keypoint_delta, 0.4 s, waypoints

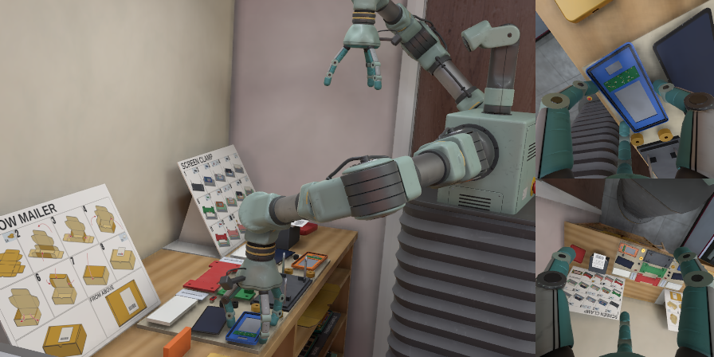R 244 64 1636, 0 100 0, -53 0 -85, 142, tips 0 -82 147, 71 41 147, -71 41 147. L 7 551 1174, 0 100 0, -97 0 25, 84, tips 0 52 147, 42 -25 147, -42 -25 147. Base. Camera 577, 1 20 98, 100 -6 0

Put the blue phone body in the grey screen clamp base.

R500499500500500499501500499 L500490502517500495483500505t500493500i495505500m505503499 B500500500
